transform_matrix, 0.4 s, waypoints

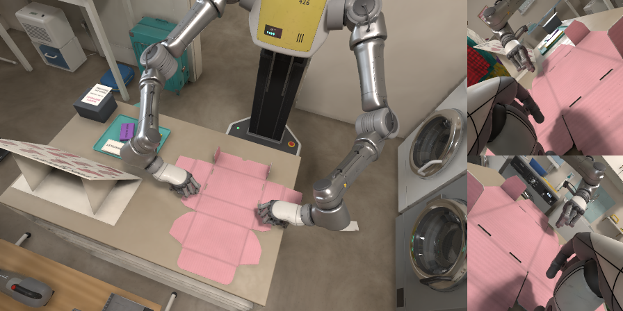R 737 -158 32, 13 24 -96, -5 97 24, 26, tips 15 22 122, 17 80 123, 7 47 80, -11 43 71. L 733 148 32, 14 -24 -96, 2 97 -24, 26, tips 15 -21 122, 17 -80 123, 7 -47 81, -11 -43 71. Base. Camera 1080 91 896, -53 -14 -84, -32 94 5
right matrix: -0.990 -0.054 0.131 0.737 -0.020 0.969 0.244 -0.158 -0.140 0.239 -0.961 0.032; gripper: 0.026; thumb: 0.015 0.022 0.122; index: 0.017 0.080 0.123; middle: 0.007 0.047 0.080; ring: -0.011 0.043 0.071
left matrix: -0.991 0.021 0.135 0.733 -0.012 0.970 -0.242 0.148 -0.137 -0.241 -0.961 0.032; gripper: 0.026; thumb: 0.015 -0.021 0.122; index: 0.017 -0.080 0.123; middle: 0.007 -0.047 0.081; ring: -0.011 -0.043 0.071
base: 0.000 0.000 0.000

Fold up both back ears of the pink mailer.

right matrix: -0.990 -0.052 0.131 0.739 -0.019 0.970 0.243 -0.158 -0.140 0.238 -0.961 0.031; thumb: 0.015 0.021 0.122
left matrix: -0.991 0.020 0.135 0.735 -0.013 0.971 -0.241 0.148 -0.136 -0.240 -0.961 0.031; index: 0.017 -0.081 0.123; middle: 0.006 -0.048 0.081
